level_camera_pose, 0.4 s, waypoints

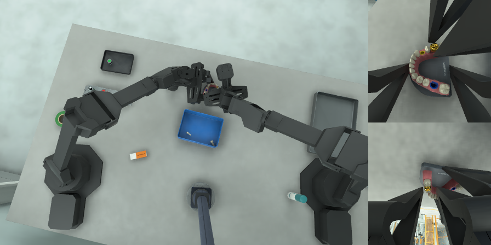R 133 861 280, -12 85 51, -98 -1 -21, 20. L 106 892 289, 65 76 -6, -10 2 -99, 59. Camera 904, 0 98 18, 100 0 0
R533715320488585551402499479020 L526723322565576494490502401059

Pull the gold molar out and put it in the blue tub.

R534716320489586550402500479020 L526723322565576494490502401055
